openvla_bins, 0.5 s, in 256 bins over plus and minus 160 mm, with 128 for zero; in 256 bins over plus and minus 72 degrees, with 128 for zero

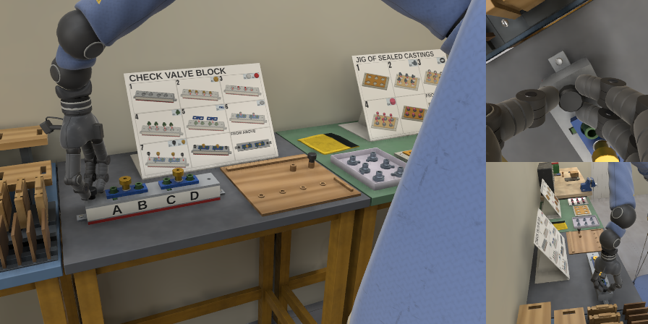R -348 57 987, -1 92 40, 17 -39 90, 14, tips 0 -18 176, 15 17 177, -15 20 178. Camera 520, 0 -92 -39

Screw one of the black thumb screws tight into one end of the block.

127 127 129 127 224 170 0 128 128 128 128 128 128 128 128 128
